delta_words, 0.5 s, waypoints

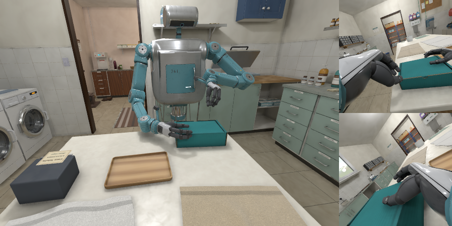R 72 310 605, 100 8 3, 4 -11 -99, 63, tips 18 6 125, 21 85 125, 4 84 125. L 208 246 774, -30 83 -47, -39 35 85, 12, tips 15 -33 124, 21 -61 125, 4 -60 125. Base. Camera 384, -1 35 94, 100 2 0

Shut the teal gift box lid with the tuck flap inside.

R right 2 down 2 near 1 tipnear 1 close 13t494508499i500491500m500492500 L right 16 down 3 near 5 tipaway 1 ccw 1 open 14t500509500i500491500m500490500 B500500500
